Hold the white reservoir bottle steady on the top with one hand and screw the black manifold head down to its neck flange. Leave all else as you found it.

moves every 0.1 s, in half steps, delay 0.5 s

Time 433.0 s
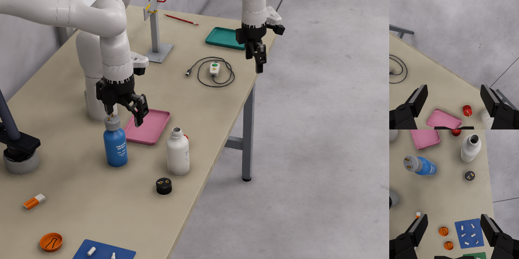C538 R446752582500599511586506449085e371655558 L536772677503600498529497404085e462659668

hold
R502504500500498500500 L499502496497506497500
R504508501500494500500 L494506490489516495500
R506516501498490500500 L490508483481522492500
R510520502498488500500 L485512476478526491500
R509524504498488500500 L484512472478528489500
R512522503500488498497 L482514473478528489500
R511522505500488498500 L484512474476528488500e495496558
R512522503498488500500 L482514473476528490500e502500572
R509522506498488500500 L482514471476528490500e505506575
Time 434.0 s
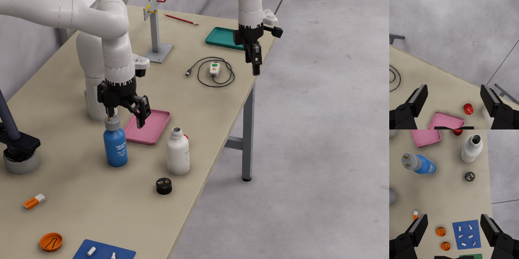C538 R447755582499600510589505454085e372656558 L534774674507599488516487402085e461658672

R512520503498490500500 L482514471476528490500e508510572
R512522503500488500500 L484512474476528490500e515514561
R514522503500488498497 L484512474476528490500e518518554
R514520503499488498500 L482514471476528490500
R511522505498488500497 L482514471476528490500
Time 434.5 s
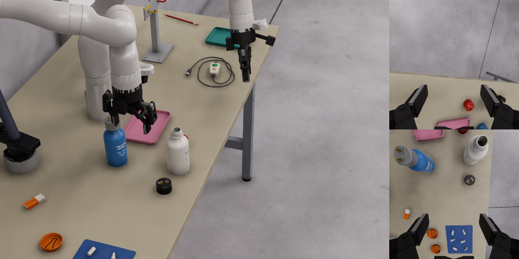C538 R450761583499600509593504465082e377659559 L529778666510593465487467407085e458656686

R513520505498488500500 L482514473478528491500
R513520505498488500500 L484514474478528491500
R514522503500488500500 L482512471476528490500
R514522503500490498500 L482514473476528490500
R514520503499490498500 L482514473478528491500
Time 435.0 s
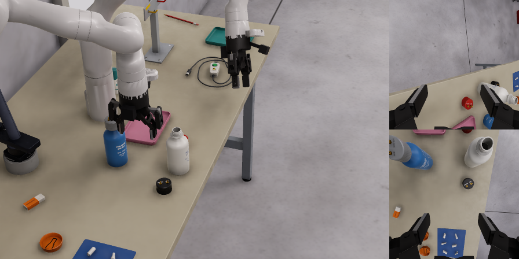C538 R453767584498600507597503476078e382661561 L525781658506583444459451423085e463660701

R513522507498488500497 L484512474478528491500
R515520506500488500500 L484512474478528491500
R514522503500488500496 L482514473478528491500
R512522501499488498500 L482514471478528491500
R513520505499488498500 L483514476477528493500
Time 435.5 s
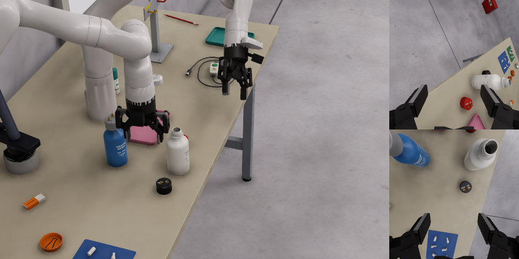C538 R457773586498600506599502486078e387665562 L520785650495569427436442449085e471670714

R511522507498488500500 L481512475478528491500
R511522505498488500500 L482512473478528491500
R512522503499488498500 L482514473478528491500
R510522502500488500497 L482514473478528491500
R510522502500488500500 L482514473478528491500
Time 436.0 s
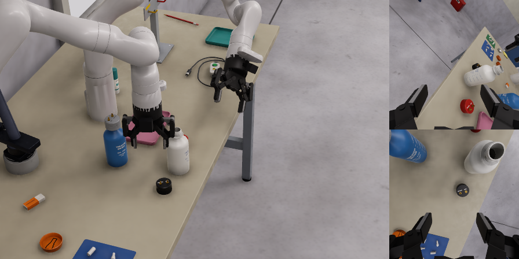C538 R460779586498600505600502497074e392669563 L515788643481555418422441478085e482684724

R510522502499488498500 L481514475478530491500
R507524504499490498500 L481516477479528491500
R507524504498488500500 L479514475479528491500
R506526501498488500500 L479514477478528491500
R506526499500488500500e510512509 L479514475478530491500
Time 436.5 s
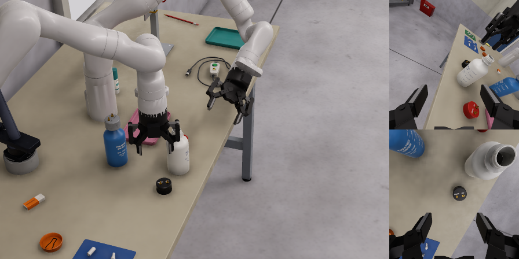C538 R464785588498600504599501510071e396673564 L510792636461538416415449516085e493701727

R506522501500488498497e508510508 L481516477478530491500
R506524501499488498500 L479516477478528491500
R503526503498488500500 L480518479479528491500
R504526501498488500500 L480516479478528491500
R504522501500488498500 L478518480478528491500
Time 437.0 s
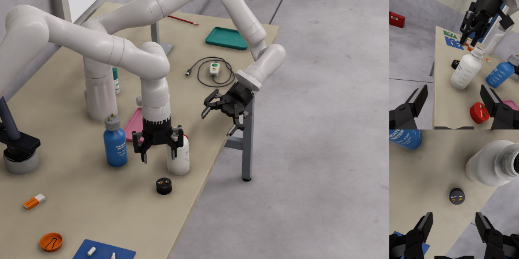C538 R466792588499600502598501522071e400676565 L504796629442525423420464549085e504719723

R502524500500490500500 L477518482479528491500
R502522499498490500500 L479514483481526492500
R501516502498492500497 L486512491485522492500
R500508502500494500497 L491506496491514496500
L495502497496506499500
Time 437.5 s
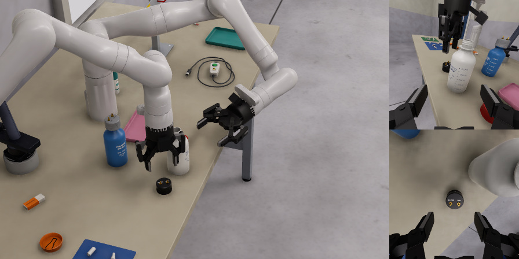C538 R467798589499600501595500532068e403680567 L499800624426517435433482572085e512735712

R500500498 L500502500
L500500500
hold
hold
R500502500
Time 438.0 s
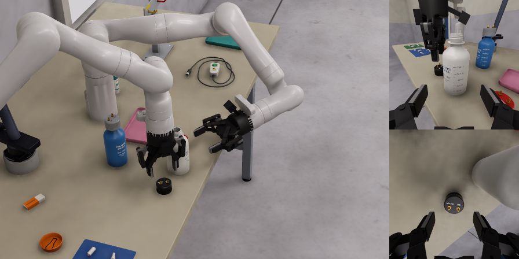C538 R467804589499600500591501540065e405682567 L494804621414514450450500586085e515745701

R500516500
R498530501
R498542501
R500542502500500498500
R500542500
R500536500
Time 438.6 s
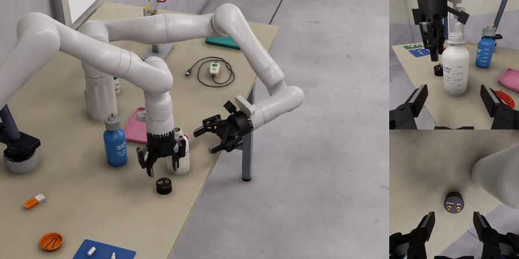C538 R468804589500600500592500540065e405682567 L494804621414514450450500587085e515746701

R500524500
R498518500
R500508500
R502502500
R502500500500500500460
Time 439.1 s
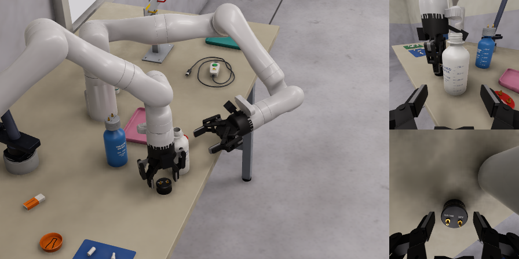C538 R467814589500600500592500540065e408687568 L494804621414514450450500587085e515746701

R500500500500500500460
R500498500500500500460
R500498500500500500460
R500500500500500500460
R500500500500500500490
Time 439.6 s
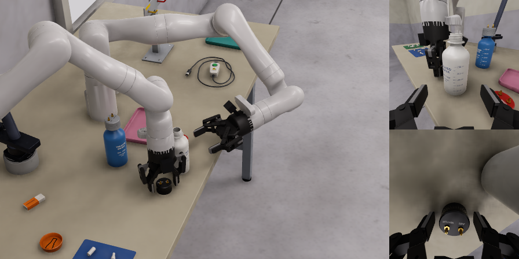C538 R467818589500600500592500540065e410689568 L494804621414514450450500587085e515746701

R500500500500500500490
R500500500500500500490
hold
hold
hold
hold
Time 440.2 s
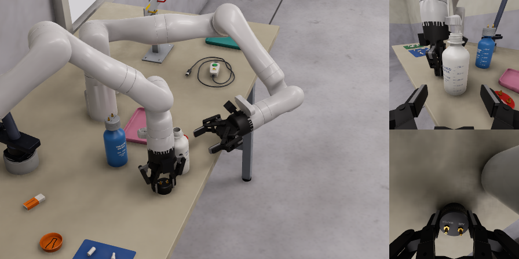C538 R467818589500600500592500540043e410689568 L494804621414514450450500587085e515746701

R500474500 L479502491
R501444502 L457506480
R506416508e469462499 L445510471
R502410509500498502500 L445508471
R507404516500488500500 L447508471
R511402521500474500500 L456506475
R512408527498466501500 L468504480
R518412537500464502500 L478502487
R525422553500462502500 L489502493
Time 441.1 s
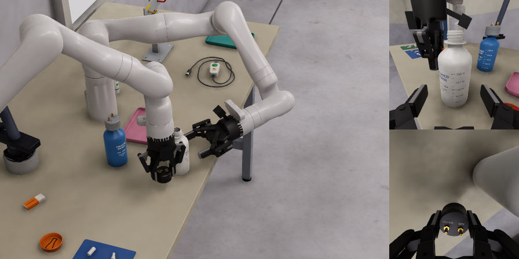C538 R468808590500600500592500540043e406684568 L487805617414513451450500587085e515744701

R528442564500462500500 L497500497500500498460
R526482566500462500500 L500500500500500498460
R524516557498462500500 L500500500500500500460
R517534535500468502500 L500500500500500500460
R508532518500472500500 L500500500500500500490
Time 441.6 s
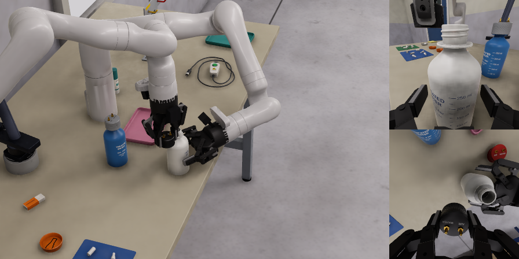C538 R472779598500600500577500564043e402678566 L475807611414513451450499587085e515743700

R505518503500472498500 L500500500500500500490
R500508502500468500500 L500500500500500500490
R500500498500466500500
R500500500500468500500
R500500500500480500500
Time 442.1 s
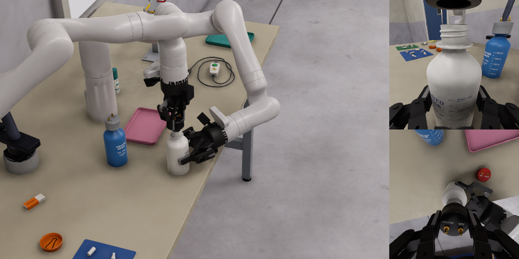C538 R477778611499600500552501586043e409690574 L475807610414514451450500587063e515743700

R500500500
hold
hold
R496502499500484500500
R495506497500468500500
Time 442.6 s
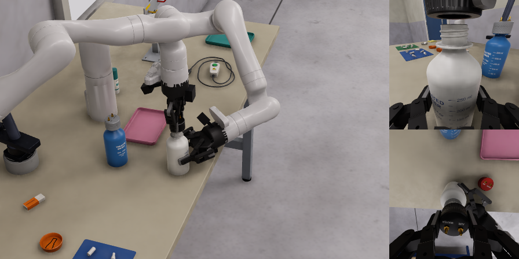C538 R478779612500600500524500597043e410691573 L475807610414514451450500587063e515742700

R499508498500464500500e499496498
R500512498500466500500
R500516500500472500500
R500516498500482500500
R500506500500492500500
hold
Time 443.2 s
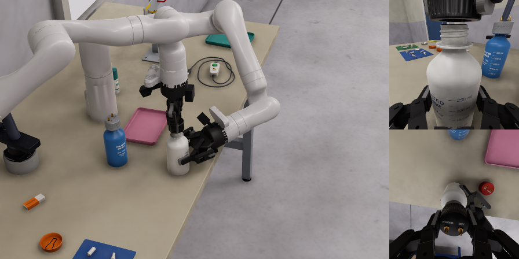C538 R477780612500600500511500599043e410691572 L475807610414514451450500587063e515742700

hold
R500504500500522500500e493498511
R500504500500546500500
R500504500500554500500
R500504498500554500500
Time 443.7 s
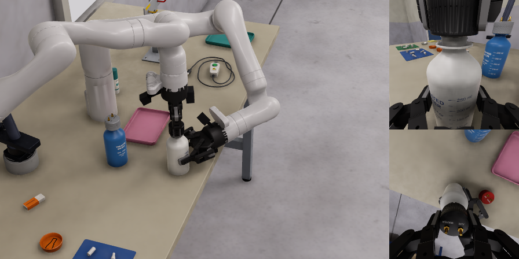C538 R477783611500600500489500599043e410691571 L475807610414514451450500587063e515742700

R500504498500554500500
R500504500500554500500
R500504500500554500500
R500504498500554500500
R499504498500554500500
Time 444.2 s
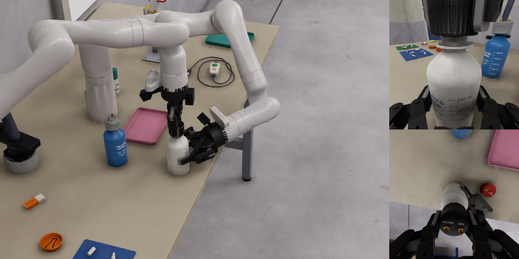C538 R477783611500600500511500599043e409691573 L475807610414514451450500587063e515743700

R499504498500554500500
R500504500500554500500
R500504500500554500500
R500504498500554500500
R500504498500554500500
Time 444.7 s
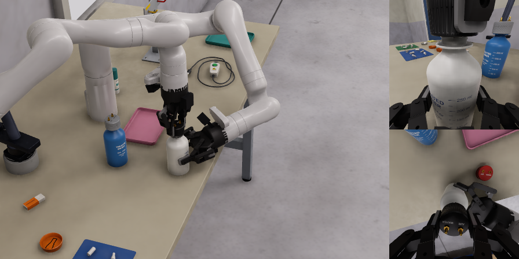C538 R477783611500600500563500577043e408691575 L475807610414514451450500587063e515742700

R499504498500554500500e492502517
R498504500498554500500
R498504500498554500500
R500504498500554500500
R500504498500554500500
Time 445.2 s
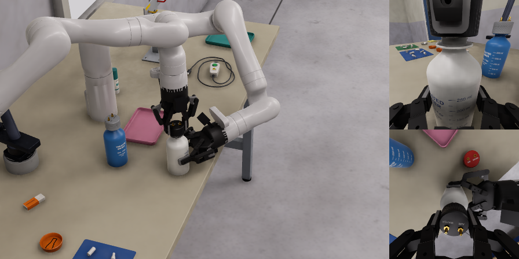C538 R477783611500600500594500535043e407690578 L475807610414514451450500587063e515742700

R499504498500554500500
R498504500500554500500
R498504500500554502500
R498504500500552502500
R498504500500552500500
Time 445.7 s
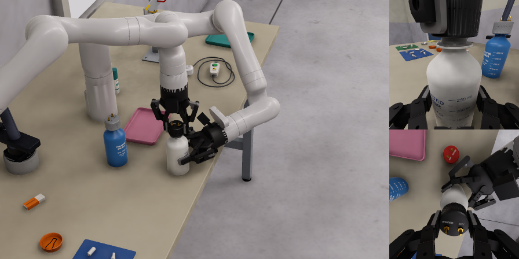C538 R477783611500600500599500489043e405690581 L475807610414514451450500587063e515742700

R498504500500554500500
R498504500500554502500
R498504500500554502500
R498504500500554500500
R498504500500552500500
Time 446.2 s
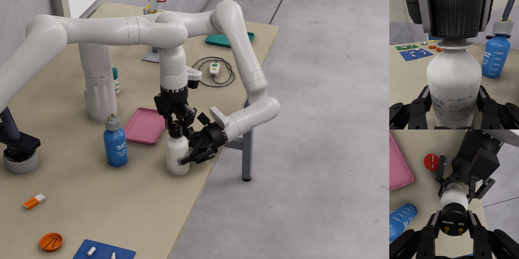C538 R477783611500600500578500437043e404691583 L475807610414514451450500587063e515742700

R500504500500552502500
R500504500500554502500e496510518
R498504500500554500500e494506517
R498504500500554500500
R498504500500554500500
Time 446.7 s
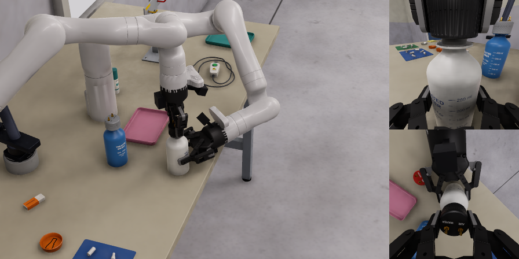C538 R477783611500600500535500407043e403691586 L475807610414515451450500587063e515742700

R498504500500552502500
R498504500500552502500
R498504500500554500500
R498504501500554500500
R500504500500554502500
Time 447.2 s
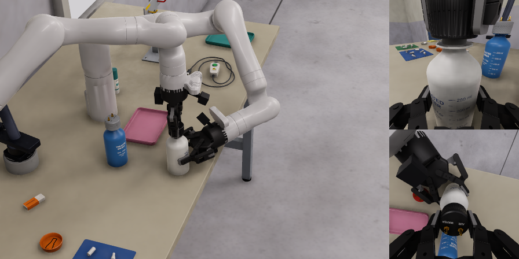C538 R477783611500600500484500401043e402692589 L475807610414514451450500587063e515742700

R500504500500552502500
R498502500500552500500
R498502501500554500500
R500502500500554500500
R500502502500554502500
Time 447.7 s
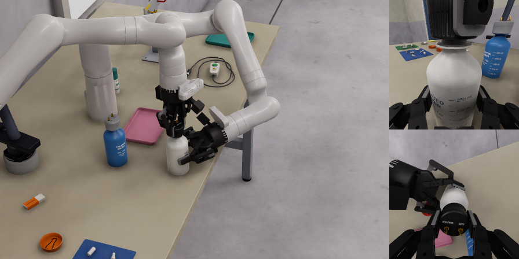C538 R477783611500600500437501422043e401693591 L475807610414515451450500587063e515742700

R500502502500552502500e498512516
R498502500500554500500e494518527
R498502500500558500500e492524533
R500502500500560500500e494532536
R500502502500560500500e496536536
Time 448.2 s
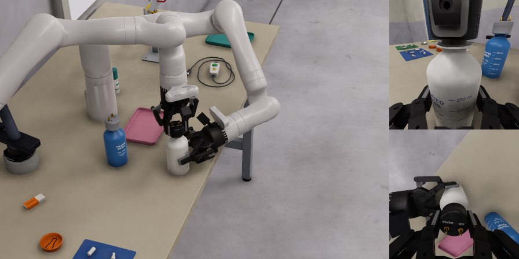C538 R477783611500600500409500459043e401694593 L475807610414515451450500587063e515742700

R500502502500558500500e498532526
R500502502500554500500e501518515
R500502500500552500500e501510506
R500502500500550500500
R500500500500552500500
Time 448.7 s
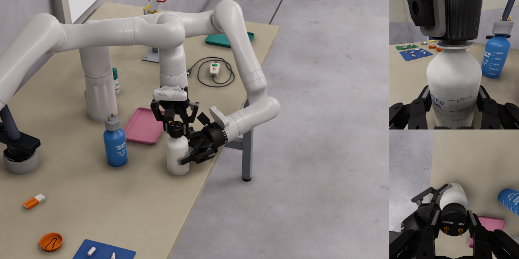C538 R477783611500600500402500518043e399700600 L475807610414514451450500587063e515742700

R500500500500552500500e502518511
R500500500500552500500e502532519
R500500500500548500500e502530517
R500500500500542500500e502518509
R500500500500532500500
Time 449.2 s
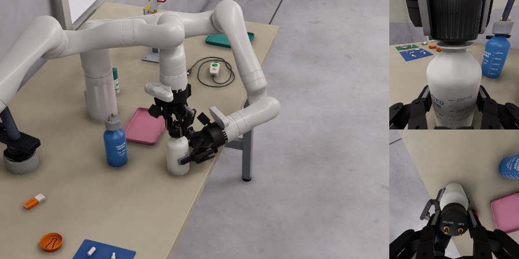C538 R477784611500600500424500565043e398704605 L475807610414514451450500587063e515742700

R500500500500516500500
hold
hold
R500500500500500500514
hold
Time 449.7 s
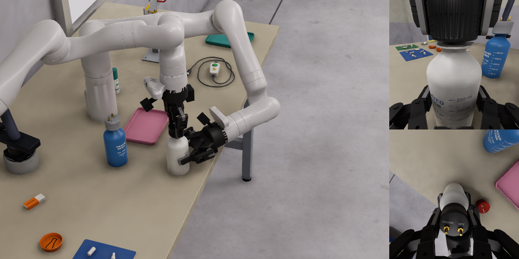C538 R477784611500600500463500593043e399710608 L475807610414514451450500587063e515742700

hold
hold
R502500500500490500500
R502500500500468500500e501480486
R500500498500450500500e499464477
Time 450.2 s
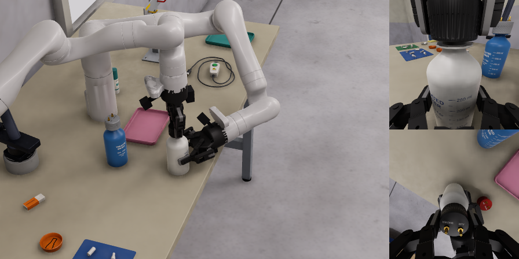C538 R477784611500600500469500595053e399710608 L475807610414514451450500587063e515742700

R500498498500444500500e500462473
R498500501500440500500e502464472
R500498502500440500500e503466470
R500496500500440500500e505468468
R500498500500440500500e506470464
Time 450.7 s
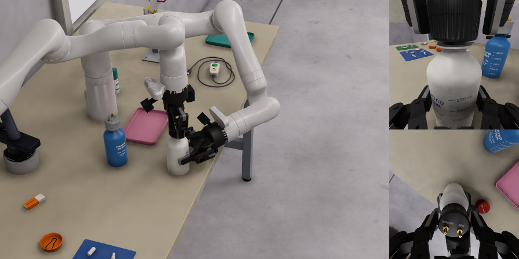C538 R477784611500600500454500589058e399709607 L475807610414514451450500587063e515743700

R500500500500438500500e509470463
R500500500500438500500e511474460
R500500500500438500500e511476460
R500498500500436500500e512478458
R500498500500434500500e514484456
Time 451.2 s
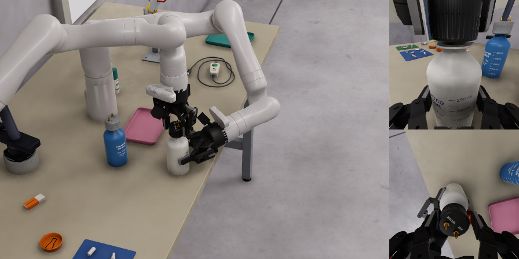C538 R477784611500600500413500549058e400699599 L475807610414514451450500587063e515742700

R500500500500434500500e516488457
R500498500500440498500e513490462
R500498500500446500500
R500500500500446500500
R498504500500446500500
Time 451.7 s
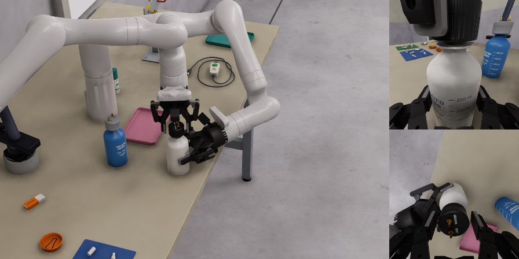C538 R477784611500600500401500489058e403692588 L475807610414514451450500587063e515742700

R498502500500448500500
R500498500500448500500
R500500500500446500500
R500502500500446500500
R500500500500448500500
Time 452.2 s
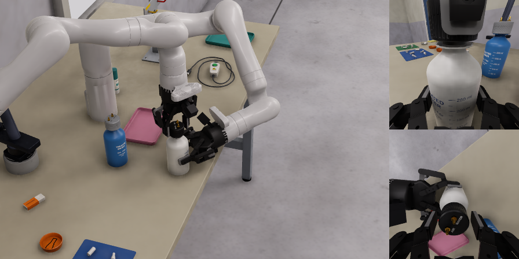C538 R477784611500600500423500436058e406690580 L475807610414514451450500587063e515742700

R500500500500448500500
R500500498500446500500
R500500500502446500500
R500500500500446500500
R500500500500446500500
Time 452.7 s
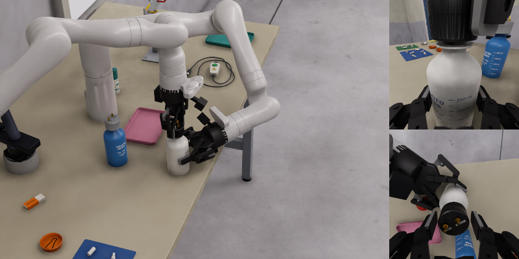C538 R477784611500600500465500406058e407690577 L475807610414514451450500587063e515742700

R500500502500448500500
R502500499500448500500
R500500502500446500500
R500500500500446500500
R500500498500446500500
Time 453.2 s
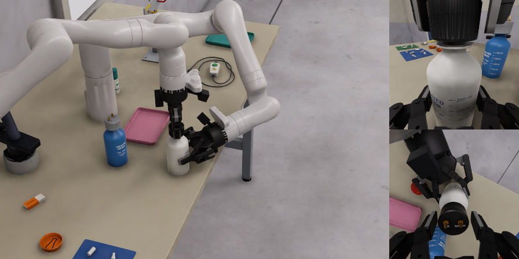C538 R477784611500600500517500401058e409690574 L475807610414514451450500587063e515742700

R500500498500448500500
R500500500500448500500
R500500502500446500500
R500500500500446502500
R500500498500448500500
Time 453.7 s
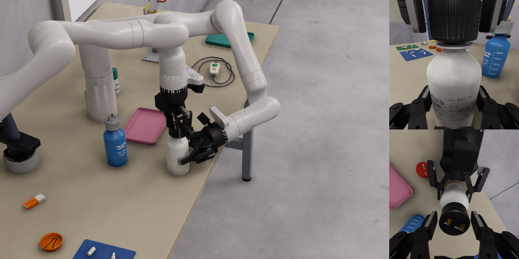C538 R477784611500600500564500423058e410691572 L475807610414514451450500587063e515742700

R500500498500448500500
R500500502500446500500
R500500502500446500500
R500502500500446500500
R500500500500446502500
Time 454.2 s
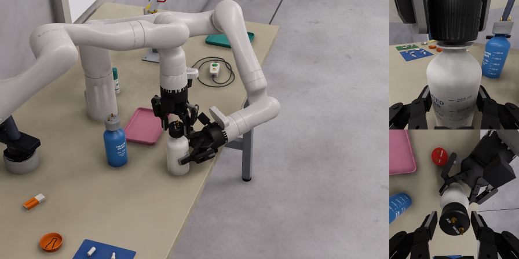C538 R477784611500600500592500461058e412692569 L475807610414514451450500587063e515742700

R500500498500446502500
R500500500502448500500
R500500500500448500500
R498500501500446500500
R500500500500446500500
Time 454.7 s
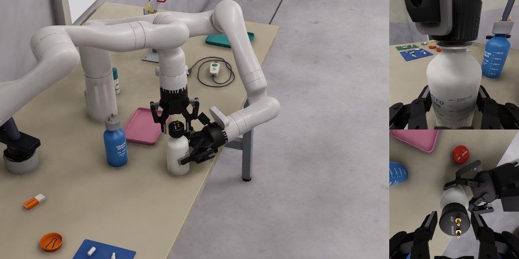C538 R477784611500600500599500512058e413692567 L475807610414514451450500587063e515742700

R501500496500448500500
R500500500500448500500
R500500502500448500500
R500502502500448500500e514514483
R500500500500444500500e521524472
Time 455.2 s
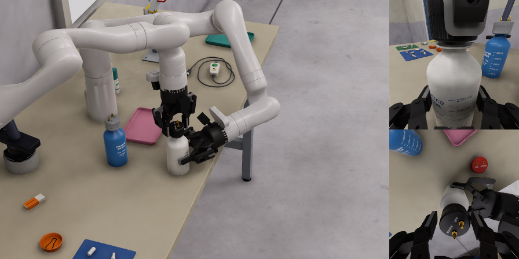C538 R477784611500600500576500565058e414694565 L475807610414514451450500587063e515742700

R500502498500440500500e523528471
R500500500500440500500e522530474
R500500500500440500500e524534477
R500500500500440500500e521534480
R500500498500442500500e520534484
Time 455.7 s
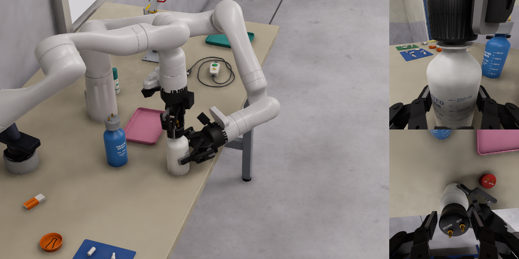C538 R477784611500600500539500592058e416695561 L475807610414514451450500587063e515742700

R500502500500444500500e520536486
R500502500500452500500e514530491
R498502500500462500500e507516497
R500500500498474500500e502506500
R500500500498488500500
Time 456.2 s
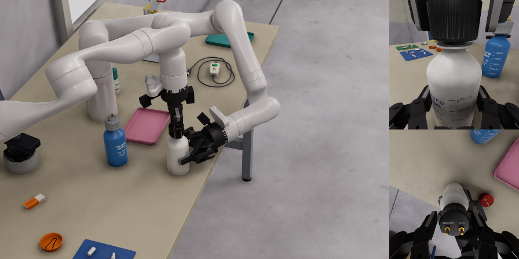C538 R477783611500600500475500597058e423703554 L475807610414514451450500587063e515742700

R500500502500496500500
hold
hold
R500500500500500500460
R500500500500500500460
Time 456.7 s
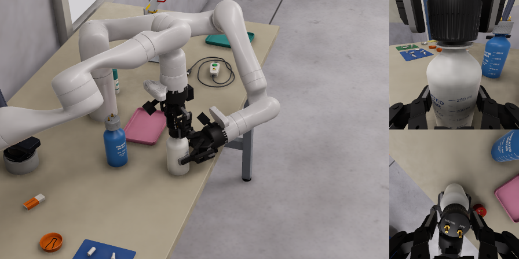C538 R477784611500600500442500581058e426710552 L475807610414514451450500587063e515742700

R500500500500500500460
R500500500500500500460
R500500500500500500460
R500500500500500500490
R500500500500506500490
R500500500500528500490e490480508
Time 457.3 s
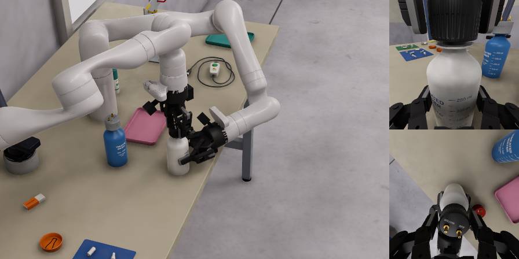C538 R477784611500600500441500581048e426710552 L475807610414514451450500587063e515743700

R500500500500550500500e482466514
R500500500500558500500e479464518
R500500500500560500500e479464520
R500500500500562500500e478466524
R500500500498562500500e478468526
